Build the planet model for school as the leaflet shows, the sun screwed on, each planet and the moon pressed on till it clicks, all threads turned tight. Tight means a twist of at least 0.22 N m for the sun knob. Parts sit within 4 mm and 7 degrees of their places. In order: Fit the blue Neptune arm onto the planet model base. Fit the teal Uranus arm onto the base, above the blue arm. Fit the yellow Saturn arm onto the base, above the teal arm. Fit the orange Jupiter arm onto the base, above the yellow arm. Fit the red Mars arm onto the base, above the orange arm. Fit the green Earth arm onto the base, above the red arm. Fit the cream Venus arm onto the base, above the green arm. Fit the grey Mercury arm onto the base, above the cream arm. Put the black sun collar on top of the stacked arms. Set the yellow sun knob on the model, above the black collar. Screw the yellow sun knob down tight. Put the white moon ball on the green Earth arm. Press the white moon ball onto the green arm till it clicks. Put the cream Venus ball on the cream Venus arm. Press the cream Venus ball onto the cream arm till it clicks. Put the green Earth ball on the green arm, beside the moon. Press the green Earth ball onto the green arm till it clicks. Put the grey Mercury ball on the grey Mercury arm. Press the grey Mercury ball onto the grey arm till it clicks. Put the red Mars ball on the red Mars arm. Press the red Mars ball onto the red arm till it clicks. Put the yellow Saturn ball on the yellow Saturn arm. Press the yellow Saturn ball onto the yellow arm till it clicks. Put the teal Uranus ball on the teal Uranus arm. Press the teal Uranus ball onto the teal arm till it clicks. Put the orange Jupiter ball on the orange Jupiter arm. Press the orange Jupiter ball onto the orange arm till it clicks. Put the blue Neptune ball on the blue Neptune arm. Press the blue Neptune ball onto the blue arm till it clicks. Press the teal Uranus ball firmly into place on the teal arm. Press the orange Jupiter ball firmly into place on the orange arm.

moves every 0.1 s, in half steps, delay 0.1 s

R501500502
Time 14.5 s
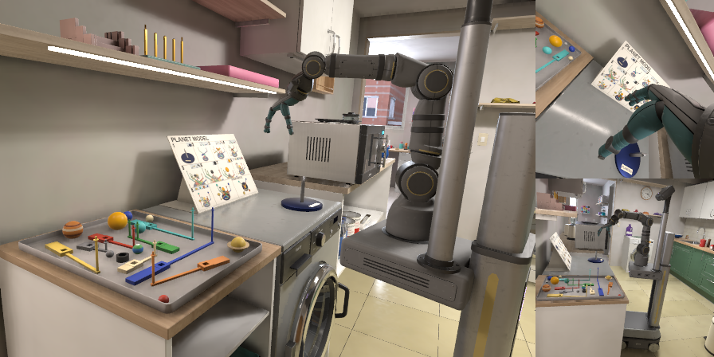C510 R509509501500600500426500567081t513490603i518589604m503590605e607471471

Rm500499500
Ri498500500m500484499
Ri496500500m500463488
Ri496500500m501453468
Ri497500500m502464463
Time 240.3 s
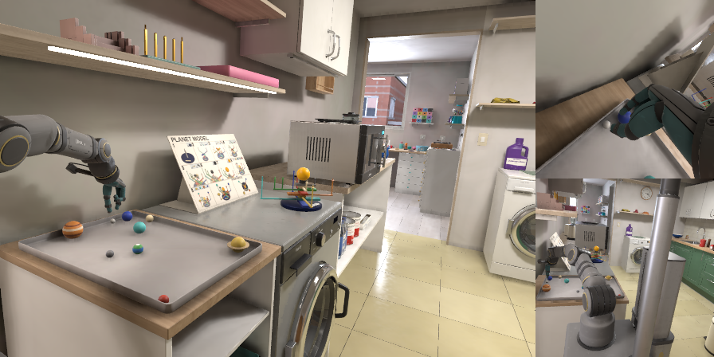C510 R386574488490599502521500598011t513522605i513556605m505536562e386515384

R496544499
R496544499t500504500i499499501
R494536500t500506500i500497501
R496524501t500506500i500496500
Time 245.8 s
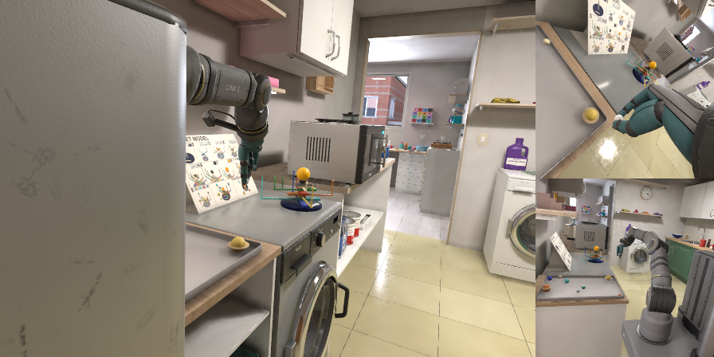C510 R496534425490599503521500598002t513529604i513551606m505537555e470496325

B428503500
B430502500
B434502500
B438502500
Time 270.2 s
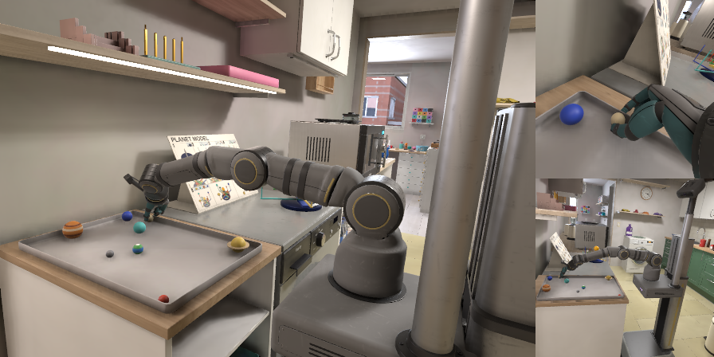C510 R411581495451585520538500592011t513523604i512557605m506537559e495527426

R500498500i502489497m500500497
R498488499
R500476500502500499500m500500497
R507454504
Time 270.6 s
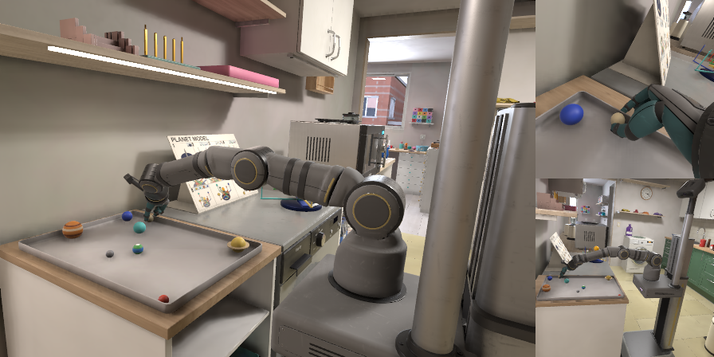C510 R411581495451585520538501592011t513524604i513557606m506537556e495526426

R526438512m500500498
R554434525501498502500m500501498e537398507
R587438539t500503500i500497500
R617448552500496500500t499493502i499507502m500500502
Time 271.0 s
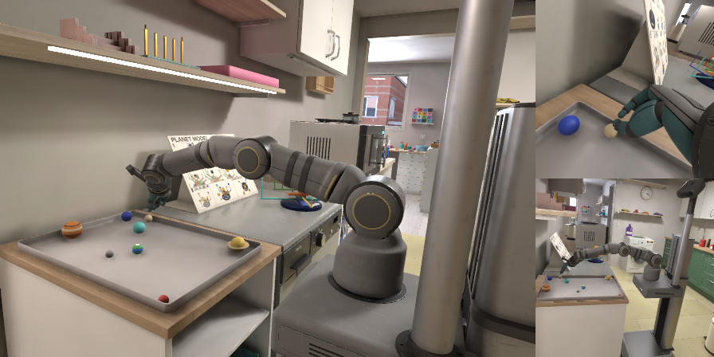C510 R416572498451585521538500593000t514531602i514547603m506537553e499513426

R640458560499494498500t499498502i499503502m499499510
R652466567499494498500t499500502i499501502
R659472570498494499500i500498501
R659472570498494501500t500505500i501496500
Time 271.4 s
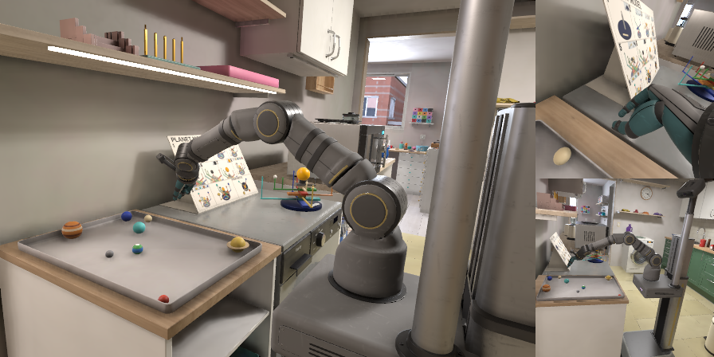C510 R437565507450584519535499594002t513529605i513550605m505536561e512496427

R659472570498494501500t500506500i501494500
R659472570500494500500
R660472572499494498500t500505500i500495500
R658472572499494498500t500505498i500494498m500500499
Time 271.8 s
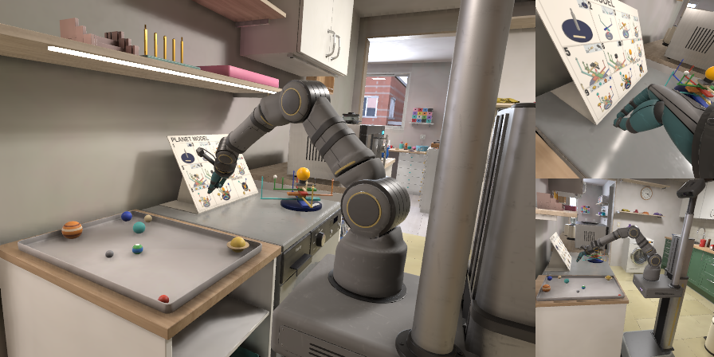C510 R462561518449584517532500595000t513534605i514545606m505536563e525487430

R657470570t501510496i502490496m501500497
R657470570500494500500t500506498i501495498
R657470570500494500500t500505499i500499499m500500497
R658470572500494500500t500503499i500501500m500500499
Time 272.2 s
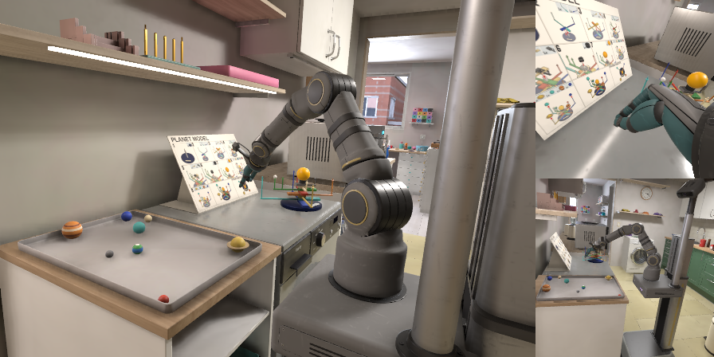C510 R487557529449585515529500596000t512533605i515541605m506537560e541484435

R658468572500494500500t500503499i500502500m500500501e630516538
R658468572500494500500m500500502
R660470572500494500500t500504499i500501500m500500502
R660470572501494502500i500499500
